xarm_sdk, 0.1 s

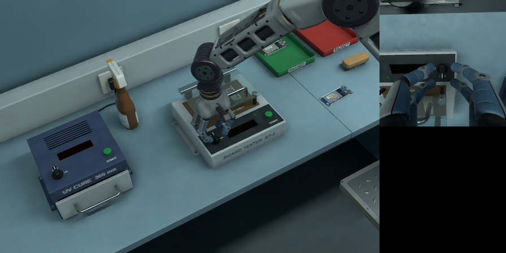R 660 432 968, -1 0 -100, 0 100 0, 30, tips 18 -23 146, 18 23 147, -18 23 147, -18 -22 147. Camera -192 859 2029, 63 -26 -73, -47 -88 -9
arm.set_servo_cartesian([659.9, 431.8, 967.8, -179.9, -0.4, -179.8])
arm.set_gripper_position(202)
arm.move_thumb(18.4, -22.7, 146.5)
arm.move_index(18.4, 23.2, 146.9)
arm.move_middle(-18.4, 22.9, 146.8)
arm.move_ring(-18.4, -22.5, 146.6)

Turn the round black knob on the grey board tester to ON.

arm.set_servo_cartesian([661.1, 430.5, 960.2, -179.9, -0.4, -179.8])
arm.set_gripper_position(151)
arm.move_thumb(18.4, -18.7, 146.5)
arm.move_index(18.4, 18.2, 146.9)
arm.move_middle(-18.4, 18.4, 146.8)
arm.move_ring(-18.4, -18.5, 146.6)
